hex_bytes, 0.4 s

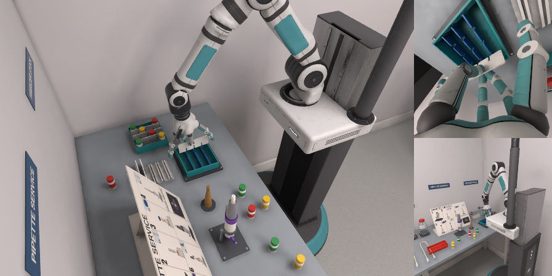R -71 851 827, 12 99 8, -40 -3 92, 1, tips 0 -7 146, 90 -30 145, 6 7 147, -6 7 148, -89 -29 145. Base. Camera 947, 0 71 71, 100 0 0

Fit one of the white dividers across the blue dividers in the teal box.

8127F881A7A180280EFFF80080080080080080080E800800800800800800800800800800800
